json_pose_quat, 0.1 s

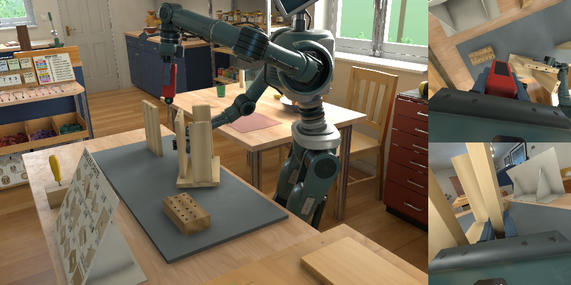R 502 32 112, 0 100 7, 100 1 -2, 18. L 504 269 460, 14 4 -99, -4 -100 -4, 42. Base. Camera 315 1537 737, 4 -93 -37, -100 -2 -5
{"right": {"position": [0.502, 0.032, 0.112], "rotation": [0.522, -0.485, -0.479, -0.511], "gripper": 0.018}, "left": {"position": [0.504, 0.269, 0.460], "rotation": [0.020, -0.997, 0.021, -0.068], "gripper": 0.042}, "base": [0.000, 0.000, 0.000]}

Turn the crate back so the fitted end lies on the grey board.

{"right": {"position": [0.501, 0.032, 0.113], "rotation": [0.533, -0.483, -0.468, -0.513], "gripper": 0.000}, "left": {"position": [0.503, 0.269, 0.461], "rotation": [0.020, -0.997, 0.021, -0.069], "gripper": 0.032}}
